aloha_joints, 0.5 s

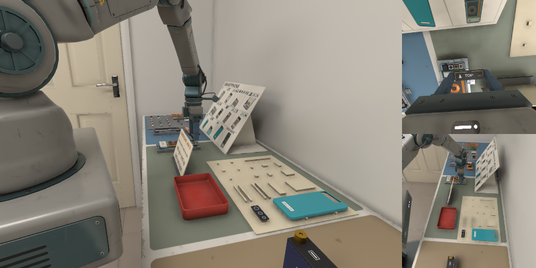R joints -33 58 10 79 -12 44 62, 534 384 72, 0 -1 -100, -26 -97 0, 71. Torso joints 600. Base. Camera 148 -350 323, 48 83 -29, 87 -49 1
[-0.580, 1.010, 0.166, 1.375, -0.209, 0.776, 1.080, 0.64, 0.600, 0.000, 0.000, 0.000]

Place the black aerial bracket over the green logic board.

[-0.653, 1.133, 0.163, 1.194, -0.196, 0.836, 1.115, 0.63, 0.600, 0.000, 0.000, 0.000]
